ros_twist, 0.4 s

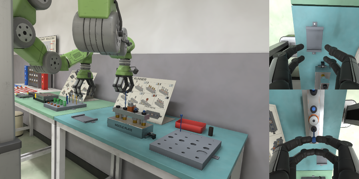R 494 79 164, 0 0 -100, -100 0 0, 6, tips 18 -11 130, 18 11 131, -18 6 130, -18 -4 130. L 433 336 128, 0 0 -100, 100 0 0, 54, tips 18 35 147, 18 -35 147, -18 -35 147, -18 35 146. Base. Camera -197 -546 299, 78 62 -12, 63 -78 6

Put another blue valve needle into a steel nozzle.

right_twist: {linear: {x: 0.000, y: -0.002, z: -0.140}, angular: {x: 0.00, y: 0.00, z: 0.00}}
right_gripper: {position: 0.000}
right_thumb: {thumb_x: 0.000, thumb_y: 0.000, thumb_z: 0.000}
right_index: {index_x: 0.000, index_y: 0.000, index_z: 0.000}
right_middle: {middle_x: 0.000, middle_y: 0.000, middle_z: 0.000}
right_ring: {ring_x: 0.000, ring_y: 0.000, ring_z: 0.000}
left_twist: {linear: {x: 0.000, y: 0.000, z: 0.000}, angular: {x: 0.00, y: 0.00, z: 0.00}}
left_gripper: {position: 0.055}
left_thumb: {thumb_x: 0.000, thumb_y: 0.000, thumb_z: 0.000}
left_index: {index_x: 0.000, index_y: 0.000, index_z: 0.000}
left_middle: {middle_x: 0.000, middle_y: 0.000, middle_z: 0.000}
left_ring: {ring_x: 0.000, ring_y: 0.000, ring_z: 0.000}
cmd_vel: {linear: {x: 0.000, y: 0.000}, angular: {z: 0.000}}
